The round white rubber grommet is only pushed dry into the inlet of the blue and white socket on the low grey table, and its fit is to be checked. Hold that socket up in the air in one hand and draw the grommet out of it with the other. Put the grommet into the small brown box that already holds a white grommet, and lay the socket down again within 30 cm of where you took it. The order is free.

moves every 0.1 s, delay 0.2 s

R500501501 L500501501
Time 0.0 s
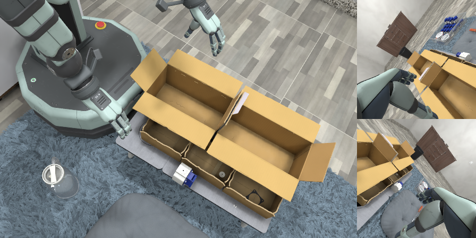C562 R471664333500600501583500444081t513490603i518589604m503590605r489590602e443550328 L528646387500600499418500557081t513510603i518411604m503411605r489410602e505538433

hold
R500503500 L500500501
R499505500e497500502 Le497499506
R499507500e497502503 Le495500508
R500508501e497503503 Le495501509
R500510501e497505502 L499500500e495501510
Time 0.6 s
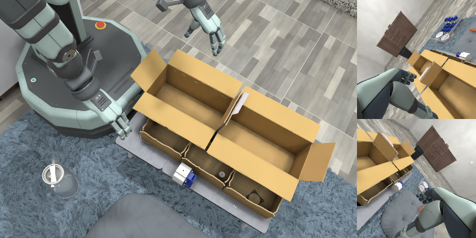C562 R471666333500600501583500444081t513490603i518589604m503590605r489590602e443552328 L528646387500600499418500557081t513510603i518411604m503411605r489410602e504538434

R500512500e497507502 Le494502511
R500514500e497508503 Le493504513
R500515501e497510503 Le492504514
R499517501e497512502 Le491506515
R499518500e497513502 Le491507516
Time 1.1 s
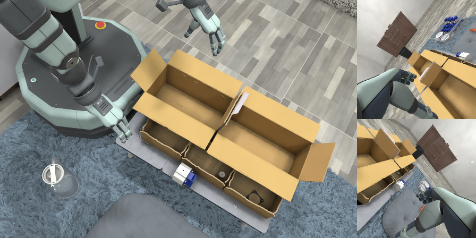C562 R472672334500600501583500444081t513490603i518589604m503590605r489590602e443558328 L528646387500600499418500557081t513510603i518411604m503411605r489410602e502541439

R500519500e498514503 Le491508517
R500521500e498515503 Le490510517
R500522501e498517502 Le489511518
R499522501e497517502 Le489512517
R499523501e498518502 Le490513517
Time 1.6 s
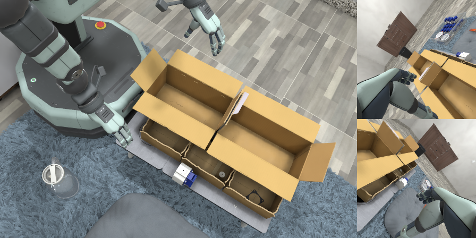C562 R472684334500600501583500444081t513490603i518589604m503590605r489590602e443569328 L528646387500600499418500557081t513510603i518411604m503411605r489410602e497546446

R500523500e498518502 Le490513516
R500523500e499518501 Le490514515
R500524500e499519501 Le490515515
R500524500e499519501 Le490516515
R500524500e498519501 Le491516514
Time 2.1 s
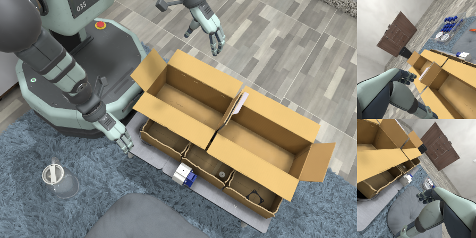C562 R472695334500600501583500444081t513490603i518589604m503590605r489590602e443581328 L528646387500600499418500557081t513510603i518411604m503411605r489410602e492554453

R499523501e498518501 Le491516513
R499523501e498517502 Le493517512
R499522501e498517502 Le497519513
R500521500e497516503 Le501521514
R500519500e496514504 L500501500e503521513
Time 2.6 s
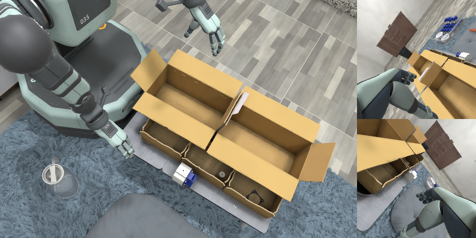C562 R471708334500600501583500444081t513490603i518589604m503590605r489590602e444593327 L528646387500600499418500557081t513510603i518411604m503411605r489410602e489564460

R500518500e496513504 Le503521511
R500517500e495512504 Le501521510
R500516500e496510504 Le501519508
R500514500e497509503 Le501515506
R500512501e498507502 Le501511504
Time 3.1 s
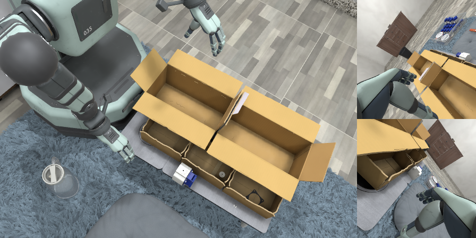C562 R472717333500600501583500444081t513490603i518589604m503590605r489590602e443602328 L528646387500600499418500557081t513510603i518411604m503411605r489410602e491575465

R500511501e498506502 Le500510503
R499509500e498504502 L500502500
R499507500e498502502
R500505500e498500502 L499502501
hold
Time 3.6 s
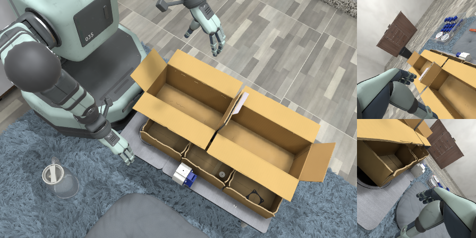C562 R471721334500600501583500444081t513490603i518589604m503590605r489590602e443607328 L528646387500600499418500557081t513510603i518411604m503411605r489410602e491580467

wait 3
Lm500502500
Li498500500m500517498r500511501
Li496500500m500540486r500539494
Li496500500m501547466r501551474
Li497500500m502534461r502541458
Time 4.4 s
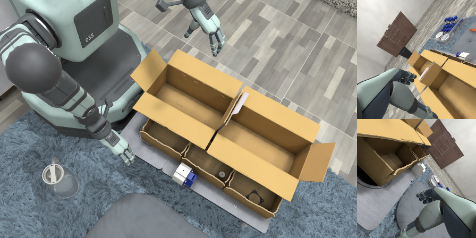C562 R472722334500600501583500444081t513490603i518589604m503590605r489590602e443607328 L528646387500600499418500557081t513510603i517411604m503421604r489417603e491580467

Lm502514472r502519461
Lm501503488
Lm500500496
L500501500t500499500r500500497
R503500497502500498500 L498503494499503501500t500496501i500503501e509503499
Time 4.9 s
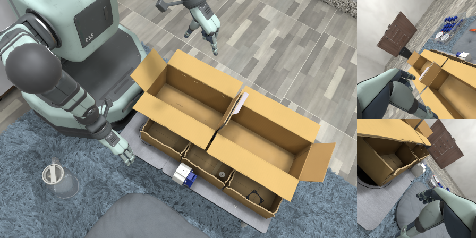C562 R472722334500600501583500444081t513490603i518589604m503590605r489590602e443607328 L528646387500600500418500557061t513511603i513411604m505463563r492466557e491580467

R508499492506500496500 L495507486499509502500t500493501i500507501e519507496
R513498486510500494500 L493510477499514502500t500492498i500510497e526511492
R517496482513499492500 L491513472499517503500t500490493i500511492e527513488
R520495479515499490500 L490514470498518503500t500489489i500510489e523512486
R521495479515500490500 L490513470498518503500t500489488i500509489e517510484
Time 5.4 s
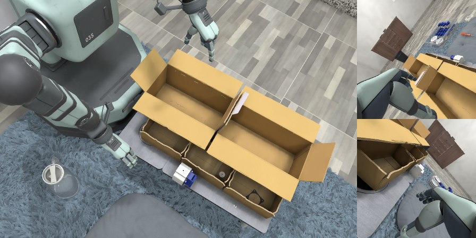C562 R476720330507599511583501444081t513490603i518589604m503590605r489590602e427611318 L526649380497600499427499569047t513502603i513421604m505463562r492466556e501585463

R520495479515500490500 L490513470498518503500t500489492i500509494e515510482
R520496479515500490500 L490514470498518503500t501489496i501509497
R521496479515500490500 L490514470498518503500t501490499i501510500
R521496480515500490500 L491513470498518503500t501491500i501505500
R521496480515500490500 L491513470498519503500i500505500
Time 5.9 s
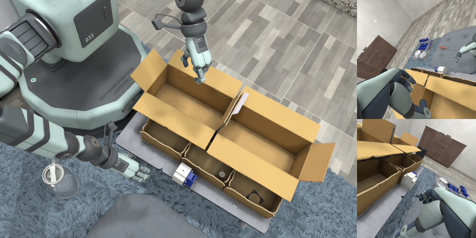C562 R488717319524589538583501445081t513490603i518589604m503590605r489590602e414620310 L520656363491600498454498589022t514485591i514437591m505463562r492466556e510591453

R521496479515500490500 L490514470498519503500t500499499i501504498
R521496479515499490500 L490513470498518503500t499507500i500501500
R521496480515499489500 L490513470498518503500t499504500i500502501
R521496480515500489500 L490514470498518503500t500499500i500501501
R521496480515500490500 L491514470498518503500t501496500
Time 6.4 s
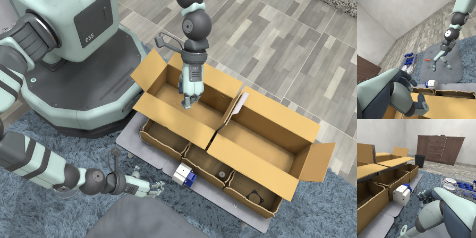C562 R501713307539567563584501446081t513490603i518589604m503590605r489590602e414634305 L514663345485599500490499599017t514483591i514443592m505463562r492466556e514599439

R522496480514500490500 L491513471498518503500t501495499i500502499
R522496480514500490500 L490513471498518504500t501488495i502512494m500500498r500500498
R522504488513500492500 L491511475499515503500t500499500i499500500m500501500r500500499
R523516500510500493500 L493509480499512502500i500497501m500500501r500500501
R520521509506501495500 L496505488499507501500t500504502m500500501r500500501
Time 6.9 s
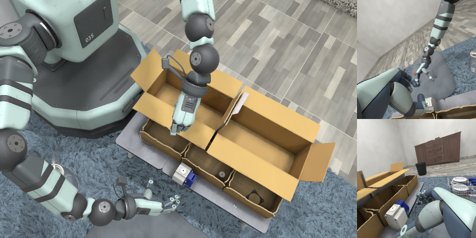C562 R512711298548541578585500447081t513490603i518589604m503590605r489590602e421655304 L510669329480598503522501598003t515473588i516450589m505463561r492466554e514612422

R512520512
R506512509 L499500501499501500500
hold
R501502501
hold
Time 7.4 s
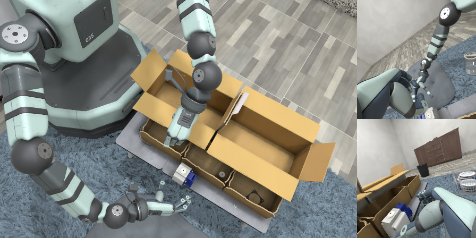C562 R519719302550534579585500447081t513490603i518589604m503590605r489590602e427666307 L508671326479598504529503596010t515477590i515444591m505463562r492466555e513616418

hold
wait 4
R505505509500499500500
R511509517
R514511522500499501500
R513510521
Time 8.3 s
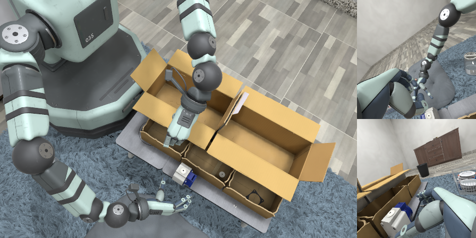C562 R521721306550534580585500447081t513490603i518589604m503590605r489590602e429667308 L508671326479598504529503596010t515477590i515444591m505463562r492466555e513616418

R512509519
R510508516
R505505509
hold
hold
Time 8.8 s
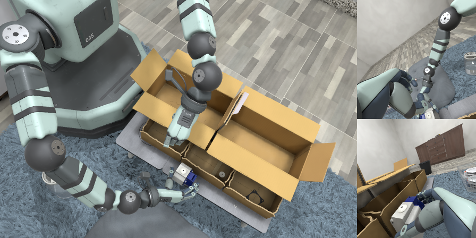C562 R526725314549534580585501448081t513490603i518589604m503590605r489590602e433668309 L508671326479598504529503596010t515477590i515444591m505463562r492466555e513616418

R500500500t500502501i500498501m500498500r500498500
Rt500505501i500495501m500495500r500495500
Rt500504501m500495500
Rt500504500i500495500m500495500r500495500
Rt500506500i500495500m500495500r500495500
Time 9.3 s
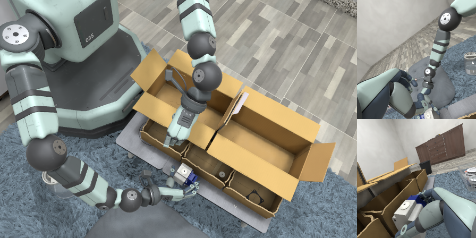C562 R526725314549534580585501448080t513493604i518585605m503586605r490586602e433668309 L508671326479598504529503596010t515477590i515444591m505463562r492466555e513616418

Ri500495500m500495500r500495500
Rt500506500i500495500m500495500r500495500
Rt500506500i500495500m500495500r500495500
Rt500501500i500501500m500495500r500495500
Rt500507501i500497501m500499500r500499500
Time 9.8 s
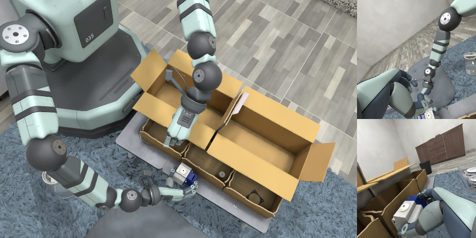C562 R526725314549534580585501448066t513500604i518579605m503579605r490579602e433668309 L508671326479598504529503596010t515477590i515444591m505463562r492466555e513616418

Rt501526499i500486501m500494500r500497500
Rt503546491i499474498m500488499r500494500
Rt505558479i499465494m500482497r500491500
Ri499465494m500481497r501490500
Ri500464494m501481497r501490500
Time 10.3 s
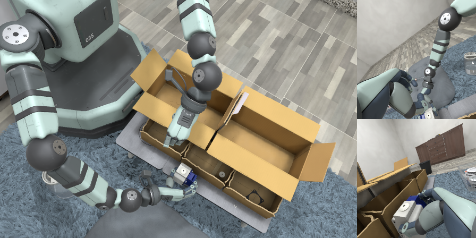C562 R526725314549534580585501448062t514503605i517578606m503578605r489578602e433668309 L508671326479598504529503596010t515477590i515444591m505463562r492466555e513616418

hold
Rt503555479
hold
hold
hold
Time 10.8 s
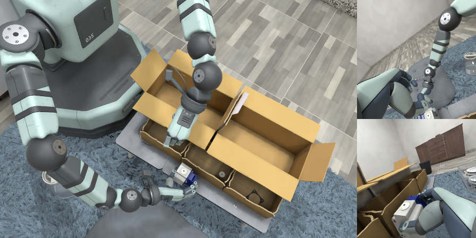C562 R526725314549534580585501448061t514504605i518578605m503578605r489578602e433668309 L508671326479598504529503596010t515477590i515444591m505463562r492466555e513616418

hold
hold
Rt502555479
hold
hold
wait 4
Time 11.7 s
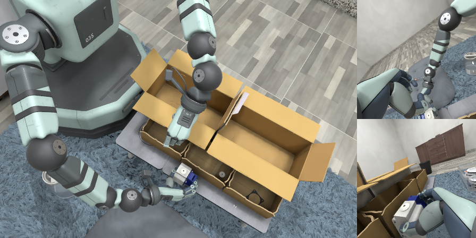C562 R526725314549534580585501448061t512504604i518578605m504578605r490578602e433668309 L508671326479598504529503596010t515477590i515444591m505463562r492466555e513616418

hold
hold
hold
hold
Rt505556479
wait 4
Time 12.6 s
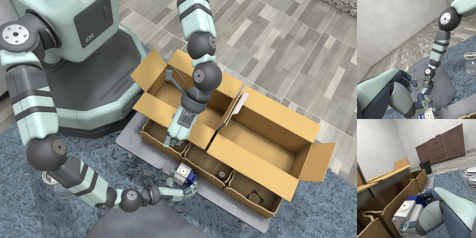C562 R526725314549534580585501448061t513504605i518578605m504578605r490578602e433668309 L508671326479598504529503596010t515477590i515444591m505463562r492466555e513616418

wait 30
Rt505555479
hold
hold
Rt504555479
hold
hold
hold
hold
hold
hold
hold
hold
hold
hold
hold
hold
hold
hold
hold
R500499500
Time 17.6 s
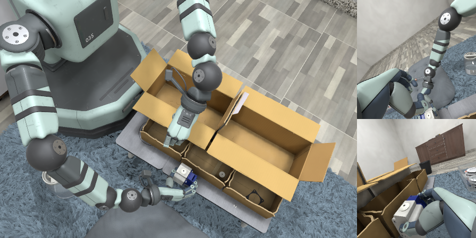C562 R526725314549534580585501448061t513504604i518578605m504578605r490578602e433668309 L508671326479598504529503596010t515477590i515444591m505463562r492466555e513616418

R499490498
R496480496
R492471498
R488467502
R483463508
R479462513
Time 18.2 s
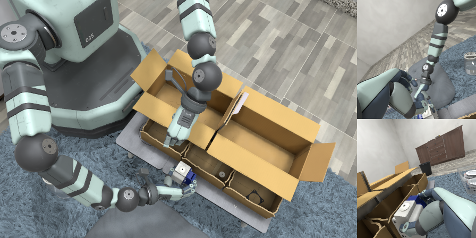C562 R523713314549534580585500447061t513504604i518578605m504578605r490578602e428656306 L508671326479598504529503596010t515477590i515444591m505463562r492466555e513616418

R478463514
R479465513e468471497
R484473511
R489482509
R494491505
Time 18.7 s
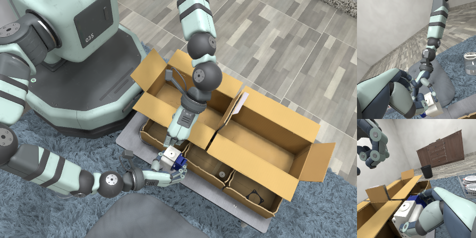C562 R512694320549535580585500447061t513504604i518577605m504578605r490578602e413640304 L508671326479598504529503596010t515477590i515444591m505463562r492466555e513616418

hold
hold
hold
hold
hold
hold
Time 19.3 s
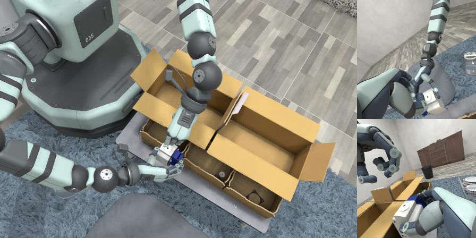C562 R511693321549535580585500448061t513504604i518578605m504578605r490578602e411638304 L508671326479598504529503596010t515477590i515444591m505463562r492466555e513616418

hold
hold
hold
hold
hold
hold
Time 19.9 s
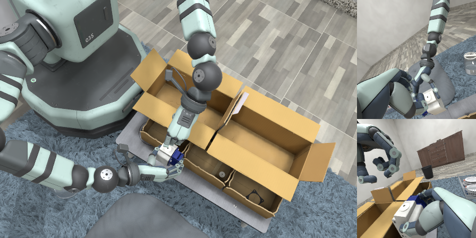C562 R511693321549535580585500448061t513504605i518578605m504578605r490578602e411638304 L508671326479598504529503596010t515477590i515444591m505463562r492466555e513616418

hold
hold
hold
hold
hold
